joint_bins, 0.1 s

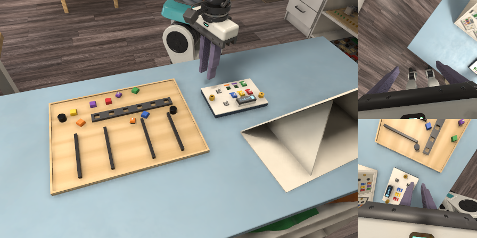R joints 114 5 119 135 94 52 -14, 186 -463 84, 1 0 -100, -86 51 -1, 25. L joints 99 12 -87 88 99 -95 77, 441 0 234, 0 0 -100, 0 -100 0, 128. Torso joints 390. Base. Camera 342 -1037 552, -25 60 -76, 91 41 3

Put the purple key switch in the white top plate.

125 144 119 124 127 133 102 51 128 128 128 128 128 128 128 255 128 128 128 128
